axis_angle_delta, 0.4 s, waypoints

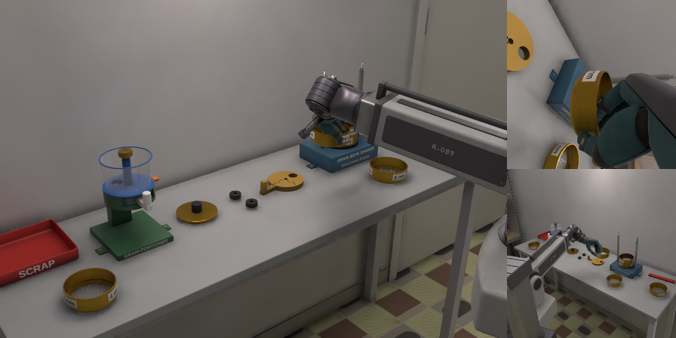R 570 -196 148, -34 -48 -81, 79 -61 3, 0, tips 17 42 121, 22 55 120, 4 56 122, -12 68 119, -28 76 108. Camera -3 1144 765, 47 -77 -44, -85 -52 0

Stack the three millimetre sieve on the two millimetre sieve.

position: -0.4 -15.6 2.0; rotation: -0.01 -0.07 1.00 17.9; thumb: 0.3 1.9 -0.9; index: -0.1 -0.9 -0.4; middle: 0.0 -0.8 -0.4; ring: 0.0 -0.1 0.0; little: 0.0 0.0 -0.1
